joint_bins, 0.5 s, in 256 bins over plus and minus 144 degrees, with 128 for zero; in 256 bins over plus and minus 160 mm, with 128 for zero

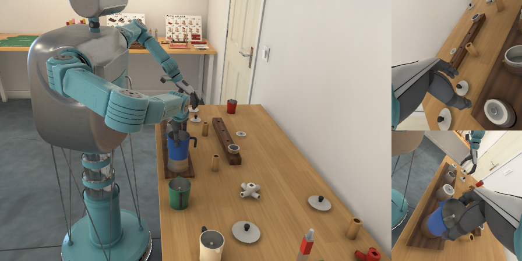R joints 94 41 -107 117 88 -39 -14, 378 -59 951, 1 0 -100, 6 100 0, 79, tips 14 -1 125, 21 94 125, 4 93 125. L joints 76 96 -106 129 38 -31 47, 350 378 899, 0 0 -100, -98 22 0, 74, tips 15 -2 124, 21 -91 126, 4 -91 125. Torso joints 341. Base. Camera 521 -1055 1532, -7 88 -48, 99 11 5

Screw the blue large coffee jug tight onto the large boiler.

117 127 137 140 87 104 191 172 128 128 128 128 128 128 128 128 128 128 128 128 128 128 128 128 197 128 128 128 128 128 128 128 128 128 128 128 128 128
